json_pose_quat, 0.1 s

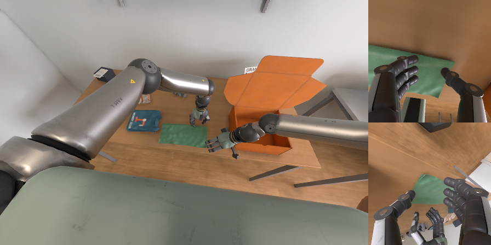R 414 -123 927, 11 45 -89, -59 75 31, 54, tips 0 -37 145, 23 35 147, 0 35 147, -23 35 147. L 570 -31 890, -1 0 -100, 12 -99 0, 43, tips 0 31 145, 23 -30 146, 0 -30 146, -23 -30 147. Base. Head 7 57. Camera 125 6 1573, 53 7 -84, 13 -99 0
{"right": {"position": [0.414, -0.123, 0.927], "rotation": [0.121, -0.290, 0.927, 0.203], "gripper": 0.054, "thumb": [0.000, -0.037, 0.145], "index": [0.023, 0.035, 0.147], "middle": [0.000, 0.035, 0.147], "ring": [-0.023, 0.035, 0.147]}, "left": {"position": [0.570, -0.031, 0.890], "rotation": [0.000, 0.998, 0.060, -0.006], "gripper": 0.043, "thumb": [0.000, 0.031, 0.145], "index": [0.023, -0.030, 0.146], "middle": [0.000, -0.030, 0.146], "ring": [-0.023, -0.030, 0.147]}, "base": [0.000, 0.000, 0.000], "head": [0.129, 0.999]}

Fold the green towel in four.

{"right": {"position": [0.418, -0.123, 0.924], "rotation": [0.132, -0.250, 0.934, 0.220], "gripper": 0.055, "index": [0.023, 0.036, 0.147], "middle": [0.000, 0.036, 0.147], "ring": [-0.023, 0.036, 0.147]}, "left": {"position": [0.575, -0.050, 0.876], "rotation": [-0.006, 1.000, 0.016, 0.002], "thumb": [0.000, 0.032, 0.145], "index": [0.023, -0.029, 0.146], "ring": [-0.023, -0.029, 0.147]}, "head": [0.130, 0.998]}
